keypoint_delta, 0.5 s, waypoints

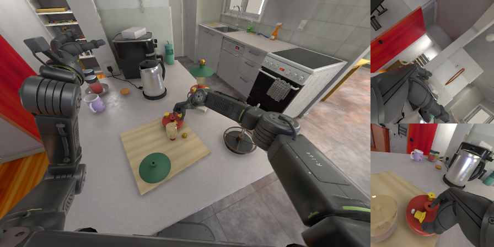R -44 478 483, -29 93 -21, -66 -4 75, 25, tips 13 14 105, 13 65 106, 6 37 62, -8 33 56, -18 33 50. L -265 89 393, 43 -17 89, 90 12 -41, 81, tips 13 10 103, 18 -89 104, 3 -89 105, -11 -90 102, -24 -88 86. Base. Camera 1485, 0 74 67, 100 0 0

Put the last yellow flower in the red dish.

R506506495480499511488494503t500506500i500494499m500500499r500500499l501500500 L500500500 B500500500
